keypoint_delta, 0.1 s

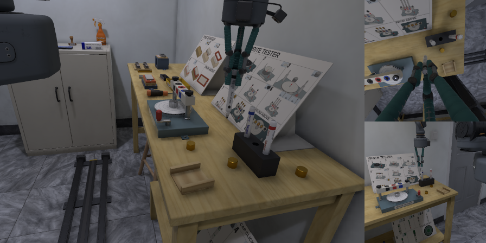R 144 140 583, 0 100 0, 72 0 -70, 15. Base. Camera 348, 2 42 91, 100 -6 0

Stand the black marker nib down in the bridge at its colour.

R476491545502500497496500504 B500500500
